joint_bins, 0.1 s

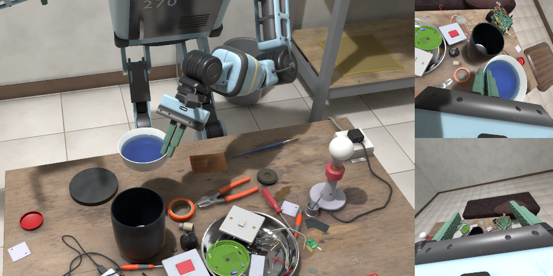R joints 41 73 40 137 72 -73 -147, 454 -393 564, 95 14 -28, 14 -99 -2, 110. L joints 72 0 -53 98 -155 80 32, 526 -120 196, 43 -49 -76, -56 -80 20, 5. Torso joints 335. Camera 1377 -284 1021, -71 22 -67, 26 96 3

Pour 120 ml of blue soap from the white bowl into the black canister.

128 128 128 128 128 128 128 255 132 127 131 118 132 124 124 0 128
